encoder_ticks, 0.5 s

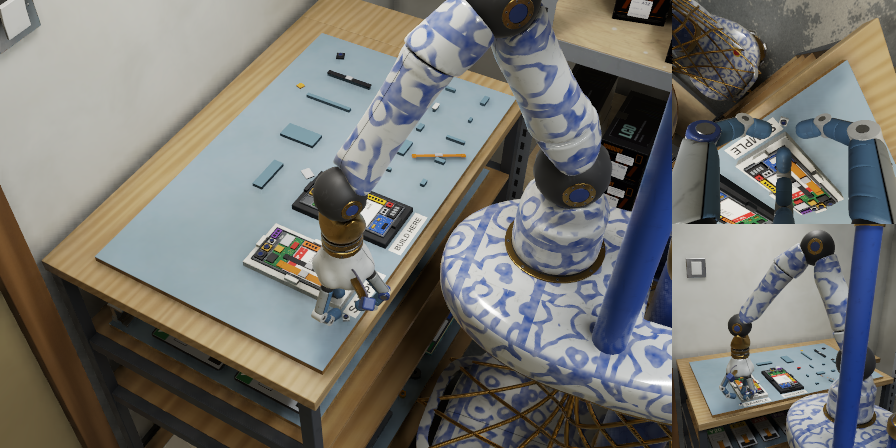R joints -24 19 19 126 -10 37 34, 329 236 44, 0 0 -100, 96 27 0, 30, tips 0 -23 132, 20 11 133, -20 11 133. Torso joints 485. Base. Camera -15 966 1120, 29 -61 -74, -91 -40 -3
1774,2260,2266,3482,1937,2465,2440,30,0,-23,132,20,11,133,-20,11,133,485,0,0,2048

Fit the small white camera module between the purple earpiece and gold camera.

1658,2249,2133,3485,2005,2459,2970,30,0,-24,132,19,11,132,-19,12,133,485,0,0,2048
